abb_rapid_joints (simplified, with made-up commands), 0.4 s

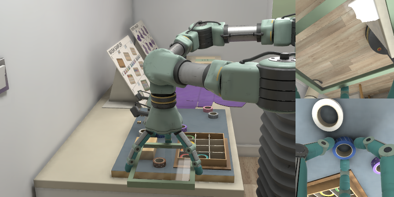R joints 88 24 -102 83 -118 91 3, 554 -118 42, 0 0 -100, -87 -49 0, 38, tips 0 -28 147, 23 13 147, -23 13 147. L joints 94 46 -95 92 -121 106 -84, 537 279 134, 0 0 -100, -10 -100 0, 142, tips 0 93 139, 82 -47 139, -82 -47 139. Torso joints 342. Base. Camera 529 1103 578, 5 -95 -32, -100 -4 -4
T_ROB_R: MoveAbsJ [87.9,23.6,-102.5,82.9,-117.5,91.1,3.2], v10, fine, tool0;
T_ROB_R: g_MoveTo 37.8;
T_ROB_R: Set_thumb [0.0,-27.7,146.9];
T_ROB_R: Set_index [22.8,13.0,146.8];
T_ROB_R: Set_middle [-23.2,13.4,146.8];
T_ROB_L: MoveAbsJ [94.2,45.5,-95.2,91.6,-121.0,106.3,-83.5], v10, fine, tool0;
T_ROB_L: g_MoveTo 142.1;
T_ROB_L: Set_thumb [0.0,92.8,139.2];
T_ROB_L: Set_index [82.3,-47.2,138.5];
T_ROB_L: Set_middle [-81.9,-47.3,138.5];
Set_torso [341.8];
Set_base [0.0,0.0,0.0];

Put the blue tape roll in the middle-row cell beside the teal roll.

T_ROB_R: MoveAbsJ [89.0,23.9,-102.4,83.6,-117.1,91.9,3.1], v30, fine, tool0;
T_ROB_R: g_MoveTo 19.5;
T_ROB_R: Set_thumb [0.0,-18.1,143.1];
T_ROB_R: Set_index [9.3,5.7,141.0];
T_ROB_R: Set_middle [-9.7,5.2,140.9];
T_ROB_L: Set_thumb [-1.0,90.4,140.5];
T_ROB_L: Set_index [75.5,-45.5,141.4];
T_ROB_L: Set_middle [-75.2,-44.5,142.3];
